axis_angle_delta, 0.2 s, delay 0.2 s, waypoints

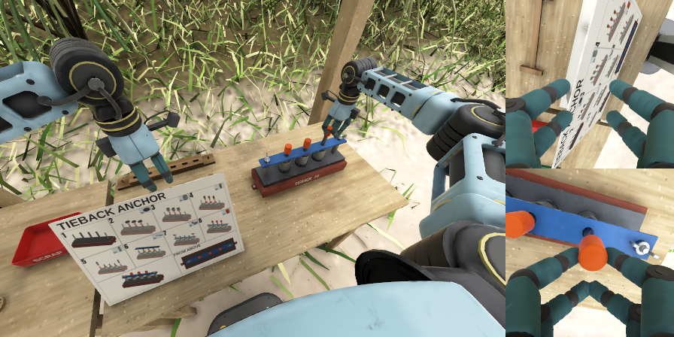R 524 -510 229, 3 -4 -100, 27 -96 5, 17, tips 19 -14 130, 19 19 131, -19 4 127, -19 -5 127. L 439 80 349, 0 0 -100, -96 -28 0, 37, tips 18 26 131, 19 -27 131, -19 -26 131, -19 26 131. Base. Camera 126 -30 675, 59 -23 -77, -36 -93 0

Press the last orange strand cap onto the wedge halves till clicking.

right position: 0.0 0.0 -1.0; rotation: 0.80 0.59 -0.12 0.4; gripper: 0.3; thumb: 0.0 2.5 -1.3; index: 0.0 -4.2 -2.7; middle: 0.0 -2.5 -1.8; ring: 0.0 2.6 -1.8
left position: 0.0 0.0 0.0; rotation: -0.28 -0.56 -0.78 0.1; gripper: 3.7; thumb: 0.0 0.0 0.0; index: 0.0 0.0 0.0; middle: 0.0 0.0 0.0; ring: 0.0 0.0 0.0
base: 0.0 0.0 0.0
